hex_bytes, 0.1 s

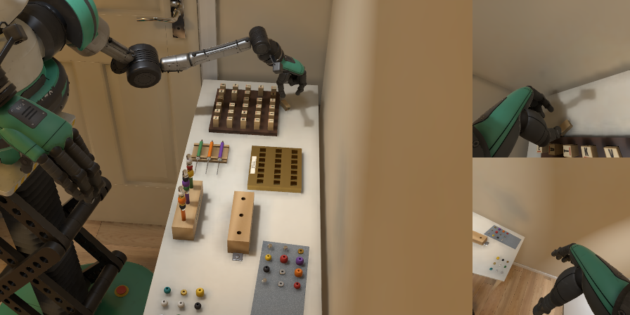R -256 557 591, -1 100 0, 95 1 -31, 96, tips 15 -12 123, 21 106 124, 4 106 125, -13 107 122, -28 104 102. L 161 978 1397, -2 100 6, -96 0 -30, 19, tips 14 -23 124, 15 -70 126, 7 -43 73, -10 -41 65, -22 -39 59. Base. Camera 1036, 0 66 75, 100 0 0

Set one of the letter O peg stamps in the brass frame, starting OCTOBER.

80080080080080080000080080080080080080080080080080080080080080080080B7FF8037F671F7FED238008008007FC80D7FF800800800800800800800800800800800800
